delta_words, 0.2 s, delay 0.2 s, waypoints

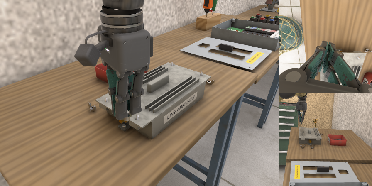R -28 236 337, 0 100 0, -53 0 85, 3. Camera 352, -1 52 85, 100 1 0

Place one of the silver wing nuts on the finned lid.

R right 19 away 7 ccw 48 close 3
